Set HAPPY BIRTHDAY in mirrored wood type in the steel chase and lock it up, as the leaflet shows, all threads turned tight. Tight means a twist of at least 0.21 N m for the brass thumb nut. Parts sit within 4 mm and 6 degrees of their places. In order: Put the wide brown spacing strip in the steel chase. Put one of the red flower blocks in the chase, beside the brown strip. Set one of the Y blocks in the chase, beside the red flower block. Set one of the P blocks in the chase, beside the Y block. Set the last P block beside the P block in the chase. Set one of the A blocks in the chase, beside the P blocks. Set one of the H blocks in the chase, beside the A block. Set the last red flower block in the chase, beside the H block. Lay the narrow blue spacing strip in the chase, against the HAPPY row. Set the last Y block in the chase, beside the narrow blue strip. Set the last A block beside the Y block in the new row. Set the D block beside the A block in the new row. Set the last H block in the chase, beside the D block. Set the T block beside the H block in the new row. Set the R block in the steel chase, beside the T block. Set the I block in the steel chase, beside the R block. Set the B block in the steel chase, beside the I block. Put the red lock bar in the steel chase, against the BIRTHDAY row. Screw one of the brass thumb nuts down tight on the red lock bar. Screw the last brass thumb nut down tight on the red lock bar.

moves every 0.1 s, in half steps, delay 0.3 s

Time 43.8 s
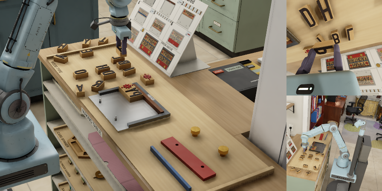C531 R485694655500600501448500585050e435610599

R522498398500426500500
R522500398500428500500
R520502400498428500500
R520504398498428500500
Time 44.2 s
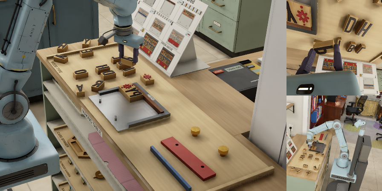C531 R490694632500600501410500543050e433606586

R522508400500428500500
R520512400500430500500
R518516406500438500500
R517522420500450500500
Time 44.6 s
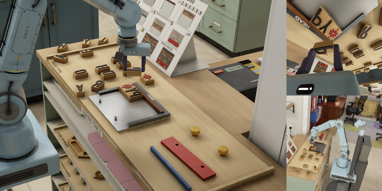C531 R495695609501600500401501489050e431604577

R512528443498466500500
R506528475
R501522494500496500500
hold
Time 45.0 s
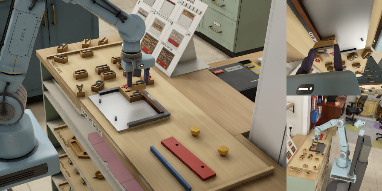C531 R498700592500600500412500453050e433604572

R500502500
hold
hold
R500510500
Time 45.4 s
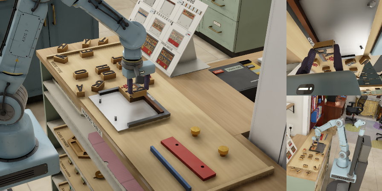C531 R498703591500600500413500451050e434604572

R502522498
R502528498
R500526500
R500520500
R500514500
